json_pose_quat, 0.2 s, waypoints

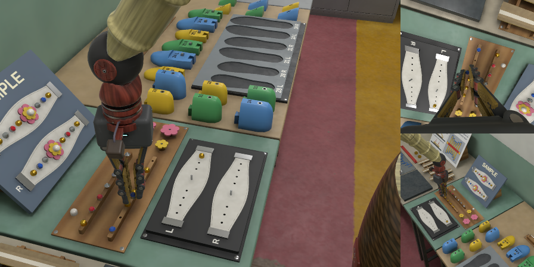R 623 -6 68, 1 0 -100, 97 26 1, 9. Camera 362 523 651, 19 -77 -62, -97 -24 0
{"arm": {"position": [0.623, -0.006, 0.068], "rotation": [0.003, 0.609, 0.793, 0.003], "gripper": 0.009}}

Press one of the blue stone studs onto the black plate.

{"arm": {"position": [0.599, -0.047, 0.067], "rotation": [0.001, 0.609, 0.793, 0.003], "gripper": 0.000}}
